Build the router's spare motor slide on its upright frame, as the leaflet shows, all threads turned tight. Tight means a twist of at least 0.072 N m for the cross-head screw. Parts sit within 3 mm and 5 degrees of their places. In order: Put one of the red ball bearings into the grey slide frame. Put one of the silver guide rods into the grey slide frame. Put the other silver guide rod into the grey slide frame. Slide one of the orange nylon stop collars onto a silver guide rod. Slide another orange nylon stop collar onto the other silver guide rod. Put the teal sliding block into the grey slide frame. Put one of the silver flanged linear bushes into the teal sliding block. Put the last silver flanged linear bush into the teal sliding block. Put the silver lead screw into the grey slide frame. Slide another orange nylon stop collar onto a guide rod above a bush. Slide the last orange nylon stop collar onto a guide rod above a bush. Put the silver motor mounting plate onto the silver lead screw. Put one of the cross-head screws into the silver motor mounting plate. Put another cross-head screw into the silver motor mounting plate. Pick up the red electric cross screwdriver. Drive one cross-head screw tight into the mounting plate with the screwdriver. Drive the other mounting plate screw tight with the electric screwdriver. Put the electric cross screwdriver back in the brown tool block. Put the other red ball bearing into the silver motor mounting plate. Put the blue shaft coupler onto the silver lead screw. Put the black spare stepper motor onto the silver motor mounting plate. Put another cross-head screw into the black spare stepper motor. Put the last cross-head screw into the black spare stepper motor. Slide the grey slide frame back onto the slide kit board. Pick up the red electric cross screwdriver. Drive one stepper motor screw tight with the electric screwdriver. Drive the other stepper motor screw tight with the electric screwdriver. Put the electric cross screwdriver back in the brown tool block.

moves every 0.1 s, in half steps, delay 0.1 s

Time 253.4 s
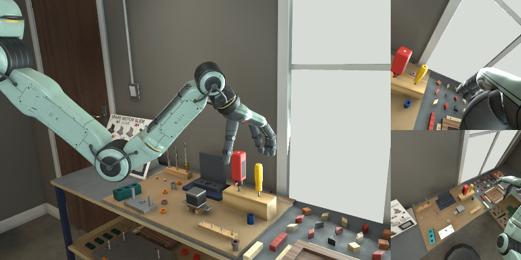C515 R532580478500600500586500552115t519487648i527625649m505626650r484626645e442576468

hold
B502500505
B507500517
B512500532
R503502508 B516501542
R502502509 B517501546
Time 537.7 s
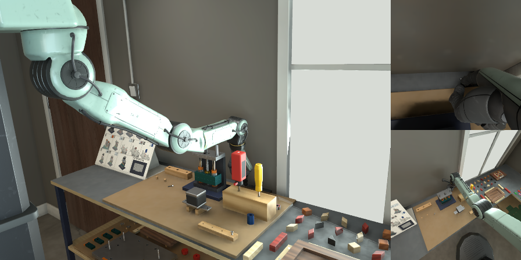C515 R528646586444583503580553527000t541593613i530652635m507549578r486545571e478573509

R501498504i501502498
R500498503i500499501
R500494500
R499490496
R498486494i500498501
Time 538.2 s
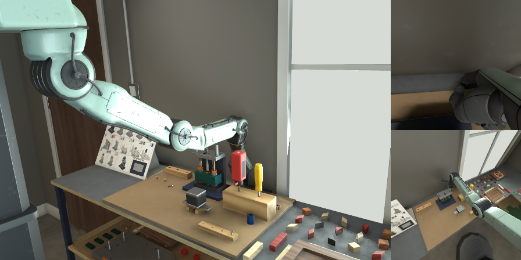C515 R528645587444583503581553527000t541593613i531653634m507549578r486545571e479572509

R498484494
hold
hold
hold
hold
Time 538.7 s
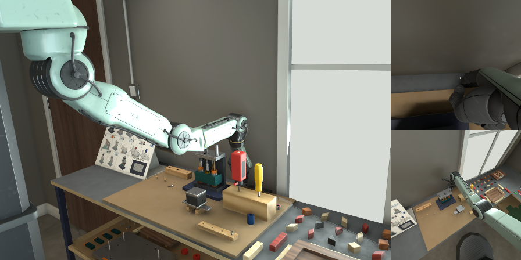C515 R528643586444583503581553527000t541593613i531651635m507549578r486545571e478574509

R499492498
R498486497
R496476495
R495466494
R494454489
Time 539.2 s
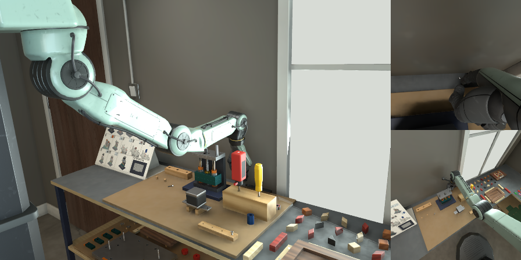C515 R528638585445583503581553527000t541593613i531651635m507549578r486545571e477576507

R494448482500496497500
R493446470501492492500
R490446460502488489500
R486450455500486487500
R478460451500484487500
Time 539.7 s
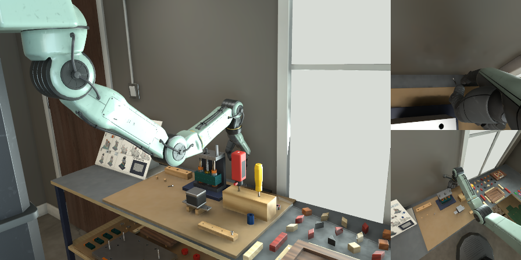C515 R526624577451587502583545533000t541593613i531651635m507549578r486545571e472585501

R468470449501482484500
R466480448502480483500
R466490453502480483500
R473496461502484486500
R479498473500488490500
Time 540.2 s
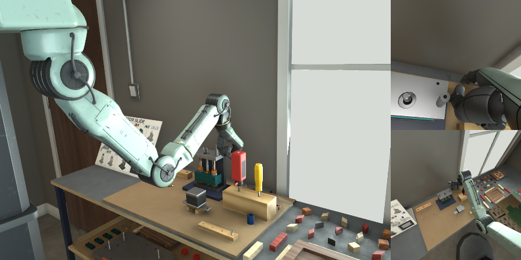C515 R519618565466594498583531546000t541593613i531651635m507549578r486545571e464595493

R488500484501492494500
hold
R499500498
hold
hold
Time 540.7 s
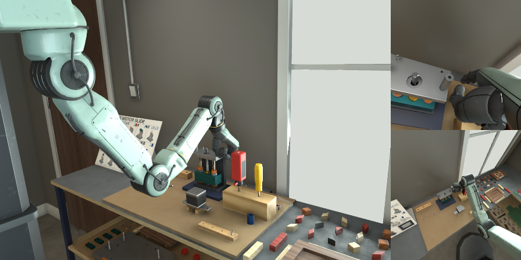C515 R516618561471596497581526552000t541593613i531651635m507549578r486545571e460599489

Rt500498502i499499501
Rt499484517i497493504m500500501r500500501
Rt493454534i493488507m500501505r500501503
Rt487426534i491483509m501502509r500501505
Rt485423518i493481509r500502507
Rt485444502m501502506
